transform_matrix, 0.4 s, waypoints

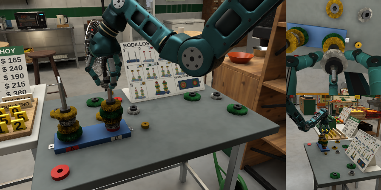R 569 111 208, 0 0 -100, -70 -71 0, 49, tips 0 -32 152, 29 17 152, -29 17 152. Base. Camera 20 446 452, 68 -60 -42, -67 -74 -2
matrix: 0.711 -0.703 -0.001 0.569 -0.703 -0.711 -0.001 0.111 0.000 0.002 -1.000 0.208; gripper: 0.049; thumb: 0.000 -0.032 0.152; index: 0.029 0.017 0.152; middle: -0.029 0.017 0.152
base: 0.000 0.000 0.000

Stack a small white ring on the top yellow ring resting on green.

matrix: 0.711 -0.703 0.001 0.569 -0.703 -0.711 0.000 0.111 0.001 -0.001 -1.000 0.170; gripper: 0.034; thumb: 0.000 -0.016 0.147; index: 0.009 0.005 0.143; middle: -0.008 0.004 0.143
